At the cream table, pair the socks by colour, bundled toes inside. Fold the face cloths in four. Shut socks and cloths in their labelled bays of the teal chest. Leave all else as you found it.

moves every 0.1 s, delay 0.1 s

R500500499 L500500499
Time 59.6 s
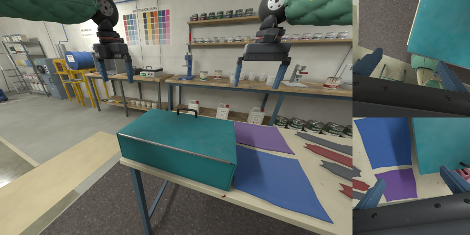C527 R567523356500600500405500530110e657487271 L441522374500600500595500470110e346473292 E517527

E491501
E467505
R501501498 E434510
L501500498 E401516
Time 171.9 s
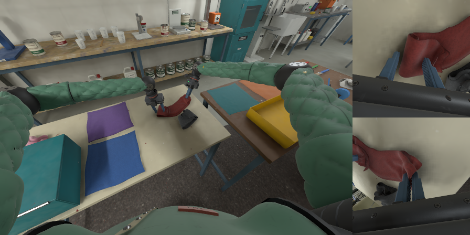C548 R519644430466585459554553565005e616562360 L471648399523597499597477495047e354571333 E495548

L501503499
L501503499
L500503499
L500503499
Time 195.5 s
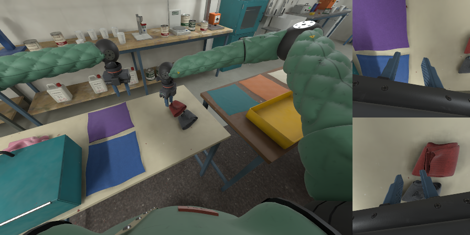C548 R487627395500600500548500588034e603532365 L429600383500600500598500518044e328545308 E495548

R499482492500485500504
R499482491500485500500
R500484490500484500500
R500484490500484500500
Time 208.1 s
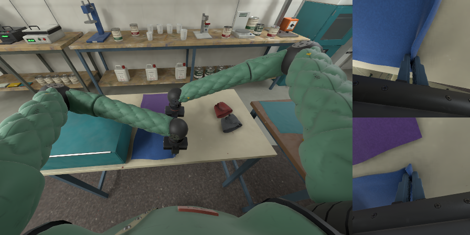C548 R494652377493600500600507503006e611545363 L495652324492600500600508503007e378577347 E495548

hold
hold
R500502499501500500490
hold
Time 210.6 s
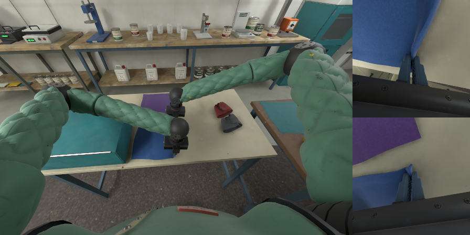C548 R495652377490600500600510503004e614546362 L496651324490600499599510503006e381576348 E495548

R515496501500500504500 L515497501500500504500
R518498501500499504500 L519498502500500503500
R522500502500500503500 L523499501500500503500
R525500502500500503500e526500485 L525500502500500503500
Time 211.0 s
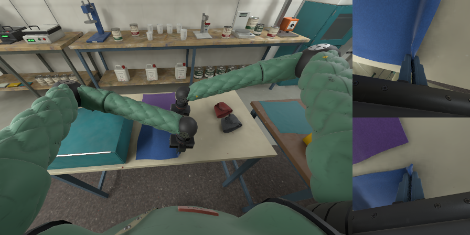C548 R501650377485599500599515503004e624546357 L502650325485599500599515503004e390576352 E495548

R527500502e524499485 L526501502500500503500
R527500503500500502500e525499484 L526500502500500502500
R526500503500500502500 L526500502500500502500
R526499503500500502500 L526500503
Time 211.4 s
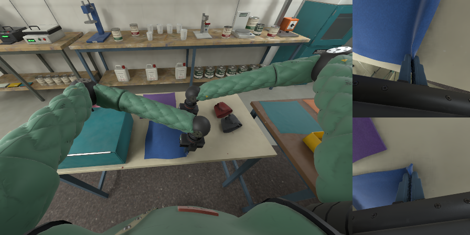C548 R512650379481598499598519503004e634546350 L513650326481598499598519503004e404577357 E495548

R525500502 L525500503500500501500e528500506
R525500502 L525499503e526498506
R526499503 L527499502
R524499502 L525499502
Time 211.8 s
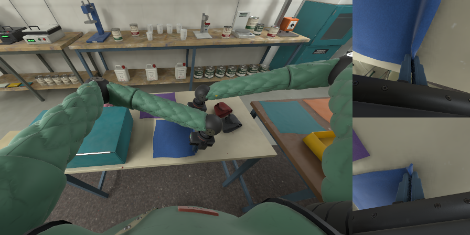C548 R524649380479598499598521503004e644546343 L524649327479598499598521503004e416577359 E495548

R521499502e515499487 L521499501
R514499501e509497492 L513499501
R507497501500500499500 L507497500501501499500
R500492500501500497500 L500493500501500497500
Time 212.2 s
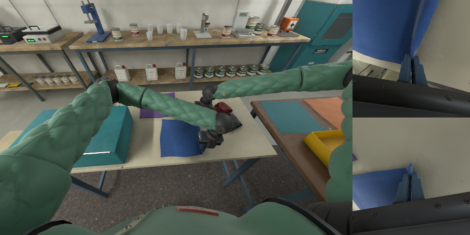C548 R532649381479598499598521503004e650545337 L533648328479598499598521503004e424577360 E495548

R495487499501500496500 L495488499500500496500
R491483498500500495500 L490483499500500495500
R488481498500500495500 L488481498500500495500
R486482499500500495500 L487483498500500495500
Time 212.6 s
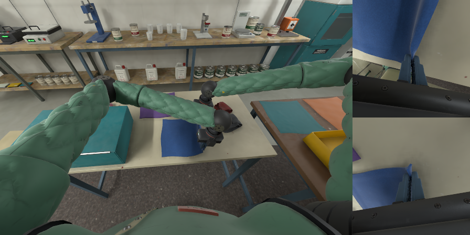C548 R532644381484599500599516503004e648542339 L532643329484599500599516503004e420575360 E495548

R486485499500500495500 L486485498500500495500
R485488499500500495500e480488515 L485488499500500495500
R484489498500500495500e477487516 L485490499500500495500
R483491498500500494500 L483491498500500494500
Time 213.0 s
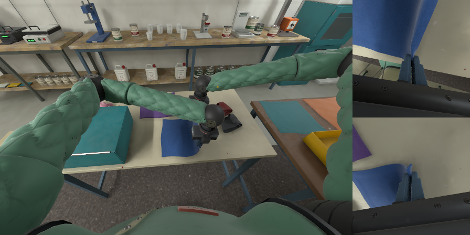C548 R526637381491600500600509503004e642537344 L527637328492600500600508503004e410573359 E495548

R482492498501500494500 L482493498500500494500
R480492499501500494500 L480493498500500494500
R479493499500500494500 L479494498500500495500
R480496498500500495500 L480496499500500495500e468496490
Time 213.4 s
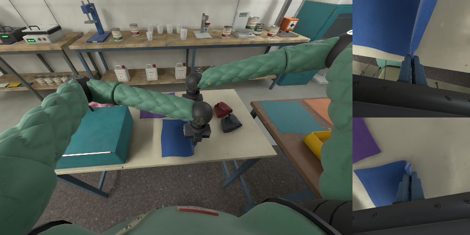C548 R519633381499600500600501503004e632533351 L519633328500600500600500503004e397573356 E495548

R482497498500500496500 L482497499500500496500e472498490
R486498498500500496500 L486498498500500497500e478501491
R490498499 L490499498500500497500
R495500499 L494501499
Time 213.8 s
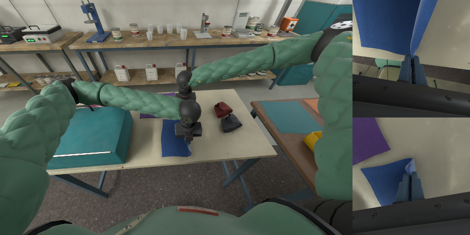C548 R512631381506600500600494503004e623530356 L512631328506600500600494503004e387572352 E495548

hold
hold
hold
hold
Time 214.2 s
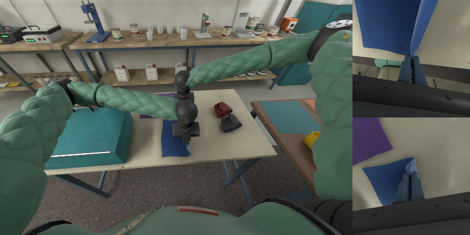C548 R510631381506600500600494503004e621530357 L511631328507600500600493503004e384573351 E495548

hold
R499500499
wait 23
R497501499501500499500 L498500499
R494501499501500498500 L495500498501500498500
R490501498500500496500 L492501498501500497500
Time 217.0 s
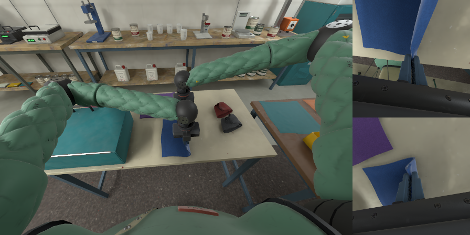C548 R510631381507600500600493503004e620530357 L511631328507600500600493503004e384573351 E495548

R487501497500499496500 L489502497500499496500
R485502497500499495500 L488503497500499495500
R485503497501499494500e471496512 L487503497500499494500
R484503496501499494500e472495511 L486504497500500494500
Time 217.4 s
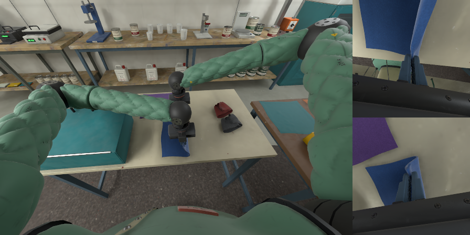C548 R505632380512599500599488504004e613529361 L507632327512599501599488504004e377574347 E495548

R484504497501500495500e473497510 L486505498500499495500
R485505497500500495500e472501510 L487505498501499495500
R485505497500499494500 L487505498501499494500
R486506497500499494500 L487506497500499494500
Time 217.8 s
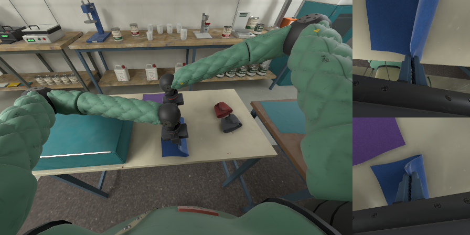C548 R499633379520598501598480504004e602528365 L501633327520598501598480505004e367577340 E495548

R486506498501500494500 L487507497500500494500
R487507498501500493500 L488507498501500494500
R487508498501500493500 L488508498501500493500
R488510498500500493500 L488510498500500492500
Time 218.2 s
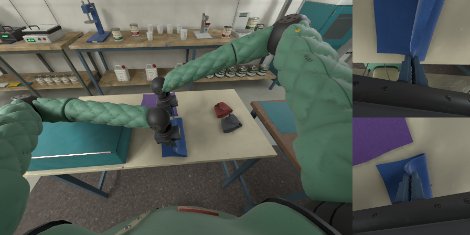C548 R493636379529596502596471505004e590528369 L496636326528596502596472505004e356580332 E495548

R489511498500500493500 L488511499500500492500
R489512499501500492500 L488511499501500492500
R489511499501500492500 L489512499501500492500
R491511499501500492500 L491512498500500492500e479505475
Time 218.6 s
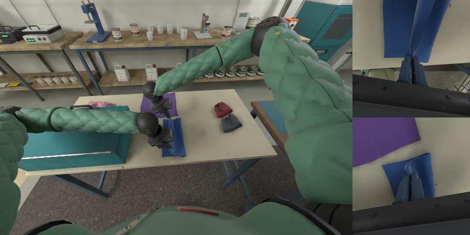C548 R488641378539592502592461505004e577531371 L491640326539592502592461505004e345584320 E495548

R492512499501499492500 L492513499500500492500
R494512498500499493500 L493512499501500493500
R494511498500500494500 L494511498501500494500
R496508499501500496500 L496508499500500495500
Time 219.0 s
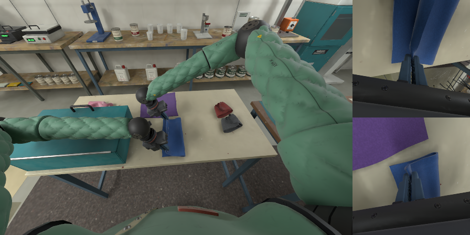C548 R484645378549587503587451505004e566533373 L487645326548587503587452504004e337587310 E495548

R498506500501500497500 L498506499500500497500
L500504499
R501501499500500499500 L501502499500500499500
R501500499
